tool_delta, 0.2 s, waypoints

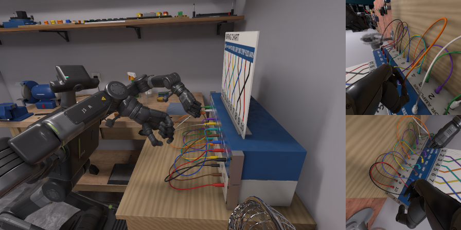R -32 318 481, 51 56 -65, 60 31 74, 12, tips 18 27 106, 17 66 108, 6 44 74, -10 40 66, -21 39 60. L 125 363 816, 81 58 5, 10 -22 97, 1, tips 18 -35 106, 19 -57 108, 7 -46 62, -10 -43 56, -22 -42 51. Base. Camera 513, -2 41 91, 100 4 0

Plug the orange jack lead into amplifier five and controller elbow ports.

R499501500500500500501t500500501i500500500m500500500r500500499l500500500 L498499515504500495499t501494497i502507496m500500500r500500500l500500500 B500500500
